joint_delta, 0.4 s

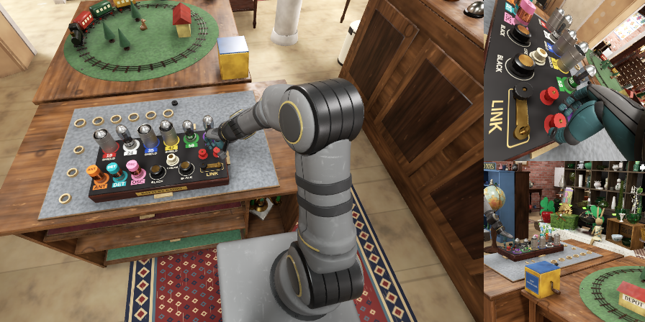R joints -3 29 11 114 71 13 -98, 494 163 85, 1 0 -100, 75 67 0, 31, tips 13 17 104, 18 61 105, 4 61 105. Torso joints 520. Base. Head -9 56. Camera 9 149 725, 55 -8 -83, -15 -99 0

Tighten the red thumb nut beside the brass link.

R512652462230181940319499t500500500i500499500m500500500 B500500500
